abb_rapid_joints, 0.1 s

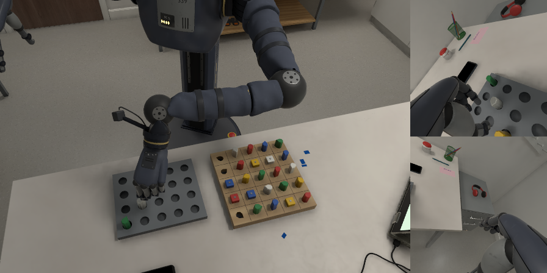R joints 89 67 -54 120 78 -98 47, 475 -294 1062, 0 0 -100, 100 0 0, 96, tips 15 -12 123, 21 106 124, 4 106 125, -13 107 122, -28 104 102. L joints 79 31 -86 95 46 -76 71, 615 99 825, -1 0 -100, -100 -5 1, 19, tips 15 -23 124, 15 -71 125, 6 -44 74, -10 -40 66, -22 -39 59. Torso joints 584. Camera 944 346 1526, -60 -18 -78, -30 96 1
T_ROB_R: MoveAbsJ [89.1,66.9,-53.6,119.7,78.2,-97.6,47.4], vmax, fine, tool0;
T_ROB_R: g_MoveTo 96.0;
T_ROB_R: Set_thumb [14.9,-12.0,123.1];
T_ROB_R: Set_index [21.1,105.6,124.2];
T_ROB_R: Set_middle [3.9,106.3,125.3];
T_ROB_R: Set_ring [-12.5,106.7,121.6];
T_ROB_R: Set_little [-28.1,104.4,102.2];
T_ROB_L: MoveAbsJ [78.6,30.9,-85.6,95.0,46.1,-76.1,71.1], vmax, fine, tool0;
T_ROB_L: g_MoveTo 19.2;
T_ROB_L: Set_thumb [15.2,-23.1,124.1];
T_ROB_L: Set_index [14.9,-70.9,125.1];
T_ROB_L: Set_middle [6.2,-43.8,74.2];
T_ROB_L: Set_ring [-9.7,-40.2,66.0];
T_ROB_L: Set_little [-21.7,-39.2,59.3];
Set_torso [584.3];

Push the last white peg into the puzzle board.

T_ROB_R: MoveAbsJ [89.2,66.9,-53.6,119.7,78.3,-97.6,47.5], vmax, fine, tool0;
T_ROB_L: MoveAbsJ [77.6,26.1,-85.7,88.4,44.2,-75.0,72.1], vmax, fine, tool0;
T_ROB_L: Set_thumb [15.4,-23.3,124.1];
T_ROB_L: Set_index [14.7,-70.6,125.1];
T_ROB_L: Set_middle [6.1,-44.0,74.4];
T_ROB_L: Set_ring [-9.8,-40.2,66.2];
T_ROB_L: Set_little [-21.5,-39.3,59.3];
